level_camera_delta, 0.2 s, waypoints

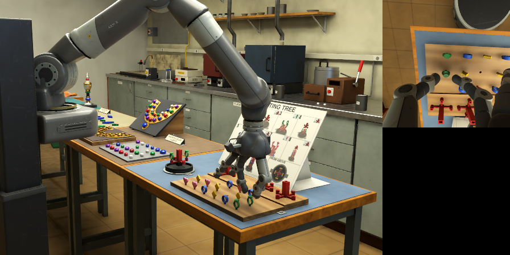R 179 424 1278, -1 100 1, -56 -2 83, 27, tips 0 -26 176, 30 125 157, 0 24 178, -30 125 157. Base. Camera 480, 0 19 98, 100 -1 0

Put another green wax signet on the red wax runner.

R500522500500500500501t500500500i500499500m500500500r500499501 B500500499
